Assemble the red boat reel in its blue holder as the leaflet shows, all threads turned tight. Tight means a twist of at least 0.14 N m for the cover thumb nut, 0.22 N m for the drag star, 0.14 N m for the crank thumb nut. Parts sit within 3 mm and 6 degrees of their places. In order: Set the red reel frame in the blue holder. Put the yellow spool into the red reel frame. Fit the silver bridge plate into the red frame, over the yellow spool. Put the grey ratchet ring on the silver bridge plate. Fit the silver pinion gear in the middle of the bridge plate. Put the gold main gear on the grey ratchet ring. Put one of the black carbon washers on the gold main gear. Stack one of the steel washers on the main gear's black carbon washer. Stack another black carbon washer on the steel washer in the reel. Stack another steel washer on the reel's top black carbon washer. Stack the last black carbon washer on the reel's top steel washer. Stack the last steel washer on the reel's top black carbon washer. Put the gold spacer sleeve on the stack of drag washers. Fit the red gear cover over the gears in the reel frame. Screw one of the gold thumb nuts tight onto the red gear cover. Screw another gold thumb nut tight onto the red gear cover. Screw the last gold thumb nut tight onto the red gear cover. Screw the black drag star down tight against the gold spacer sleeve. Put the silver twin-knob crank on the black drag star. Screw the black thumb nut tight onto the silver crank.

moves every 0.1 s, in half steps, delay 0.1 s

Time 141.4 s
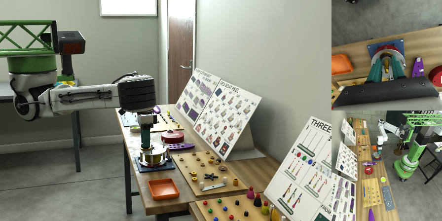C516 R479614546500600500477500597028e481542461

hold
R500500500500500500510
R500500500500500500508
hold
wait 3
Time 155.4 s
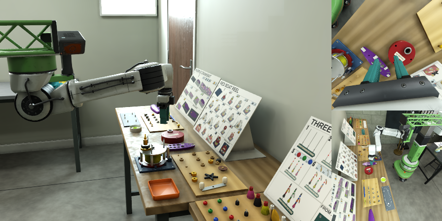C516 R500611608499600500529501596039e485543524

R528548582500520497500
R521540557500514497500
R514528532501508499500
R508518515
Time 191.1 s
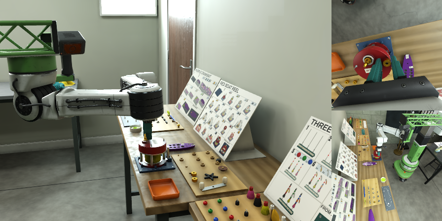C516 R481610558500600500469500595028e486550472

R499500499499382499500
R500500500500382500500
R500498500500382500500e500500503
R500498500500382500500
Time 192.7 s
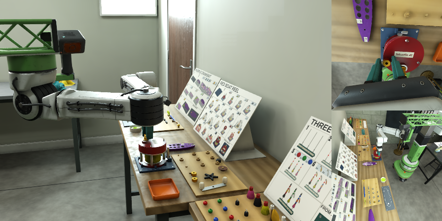C516 R481611558500600500557500418028e486556472

R500498500
hold
hold
R500500500500502500471
hold
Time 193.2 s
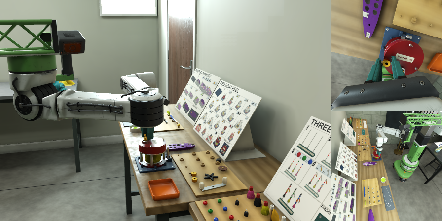C516 R481611558500600500562500422028e486556472

R500498500500502500500
R500498500500502500500
R500498500500506500500
R500500500500516500500
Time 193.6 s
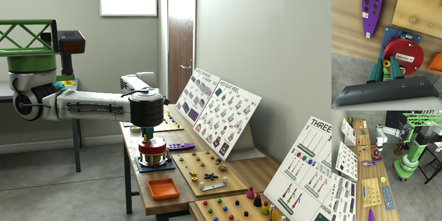C516 R481610558500600500561500421019e486556472

R500500500500556500500
R500500500500596500500
R500500500500618500500
R500500500500624500500
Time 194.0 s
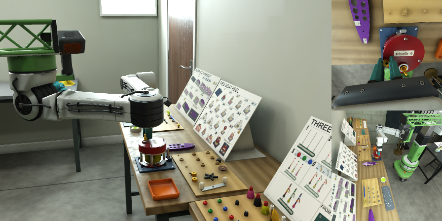C516 R481610558500600500528500404018e486556472

R500500500500624500500
R500500500500624500500
R500500500500624500500
R500500500500624500500
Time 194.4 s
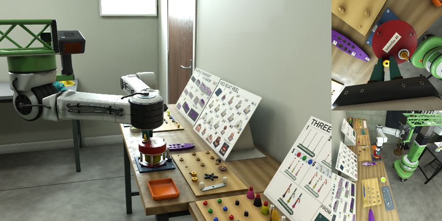C516 R481610558500600500435500424018e486558472

R500500500500624500500
R500500500500624500500
R500500500500624500500
R500500500500624500500
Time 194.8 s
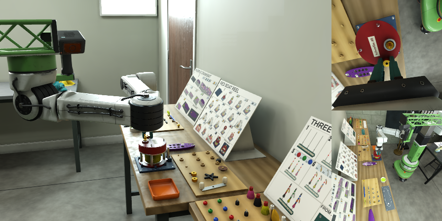C516 R481611558500600500400500503018e486559472

R500500500500624500500
R500500500500620500500
R500500500500602500500
R500500500500580500500
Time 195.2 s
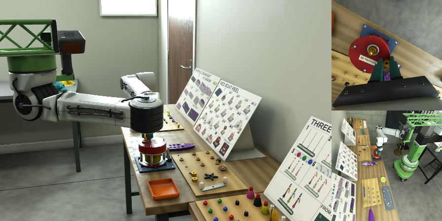C516 R481611558500600500437500578018e486560472

R500500500500556500500
R500500500500538500500
R500500500500530500500
R500500500500528500500
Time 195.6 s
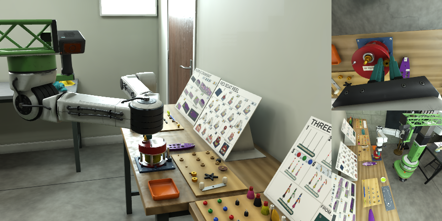C516 R481611558500600500469500595018e486561472

R500500500500522500500
R500500500500514500500
R500500500500512500500
R500500500500512500500
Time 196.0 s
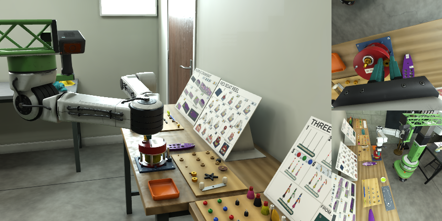C516 R481611558500600500482500598019e486561472

R500500500500510500500
R500500500500510500500
R499500499500510500500
R499500499500510500500
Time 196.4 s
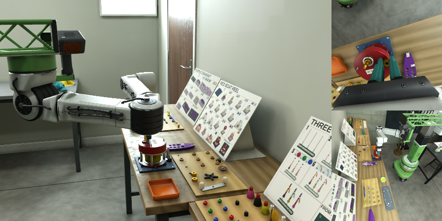C516 R481611558500600500489500599018e486561472

R499500499500510500500
R500500500500510500500
R500500500500510500500
R500500500500512500500
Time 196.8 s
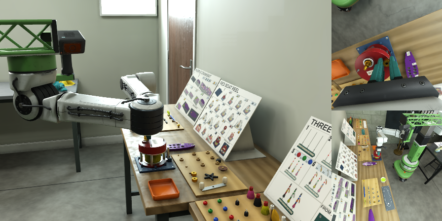C516 R481611558500600500496500600018e486561472

R500500500500518500500
R500500500500524500500
R500500500500526500500
R500500500500528500500
